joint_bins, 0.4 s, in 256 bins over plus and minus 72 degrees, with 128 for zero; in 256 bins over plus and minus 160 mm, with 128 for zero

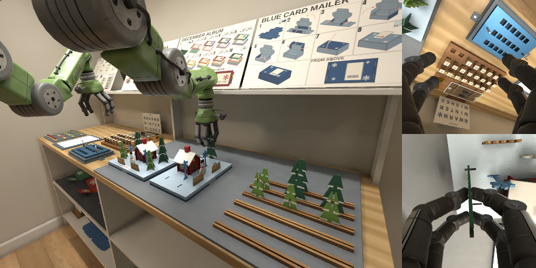R joints -19 35 16 43 142 115 -17, 607 -14 101, -1 -1 -100, -100 3 1, 0, tips 18 -5 145, 18 7 145, -18 5 145, -18 -4 145. L joints 39 -10 53 86 68 -157 -29, 412 467 234, 16 13 -98, -53 85 2, 85, tips 18 50 147, 18 -51 146, -18 -51 146, -18 51 146. Torso joints 799. Base. Camera 36 -446 348, 75 61 -27, 62 -78 -5

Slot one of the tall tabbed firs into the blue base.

128 128 126 131 131 127 155 0 128 128 128 128 128 128 128 128 128 128 128 128 128 128 128 128 128 128 128 171 128 128 128 128 128 128 128 128 128 128 128 128 128 128 128 128
